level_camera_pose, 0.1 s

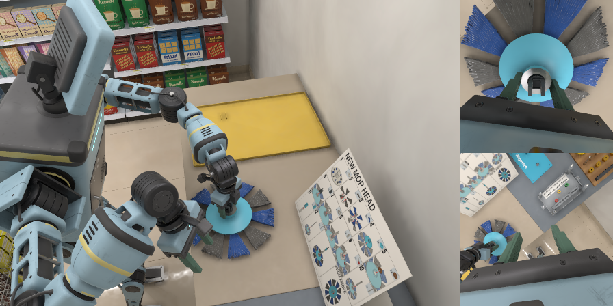R -101 717 372, 33 94 -11, -31 0 -95, 60. L -59 1015 695, 1 100 0, 57 -1 82, 56. Base. Camera 1073, -4 73 69, 100 5 0
R475679343533594489469500405060 L485754424501600500557499582056 B500500500

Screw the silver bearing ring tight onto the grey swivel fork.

L485753424501600500557499582071
